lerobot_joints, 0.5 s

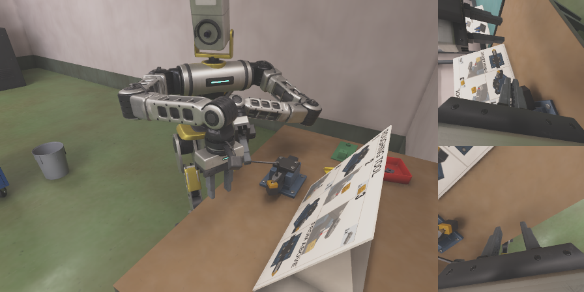R joints 95 26 -86 63 -89 97 -156, 564 -175 115, 0 1 -100, 24 -97 -1, 40. L joints 74 11 -82 115 -164 96 164, 477 -54 125, 86 -16 -49, -46 22 -86, 4. Torso joints 357. Base. Camera 1029 -357 524, -81 31 -49, 36 93 1
{"right_j1.pos": 94.8, "right_j2.pos": 25.7, "right_j3.pos": -85.8, "right_j4.pos": 62.8, "right_j5.pos": -88.7, "right_j6.pos": 97.4, "right_j7.pos": -156.5, "right_grip.pos": 36, "left_j1.pos": 73.6, "left_j2.pos": 11.4, "left_j3.pos": -82.2, "left_j4.pos": 114.8, "left_j5.pos": -163.9, "left_j6.pos": 95.7, "left_j7.pos": 163.5, "left_grip.pos": 4, "t1.pos": 356.8, "forward.pos": 0.0, "left.pos": 0.0, "turn_left.pos": 0.0}

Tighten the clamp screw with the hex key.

{"right_j1.pos": 94.8, "right_j2.pos": 25.6, "right_j3.pos": -85.8, "right_j4.pos": 62.7, "right_j5.pos": -88.7, "right_j6.pos": 97.5, "right_j7.pos": -156.5, "right_grip.pos": 36, "left_j1.pos": 75.8, "left_j2.pos": 11.6, "left_j3.pos": -86.3, "left_j4.pos": 114.5, "left_j5.pos": -163.6, "left_j6.pos": 94.5, "left_j7.pos": 167.8, "left_grip.pos": 0, "t1.pos": 356.6, "forward.pos": 0.0, "left.pos": -0.1, "turn_left.pos": 0.0}
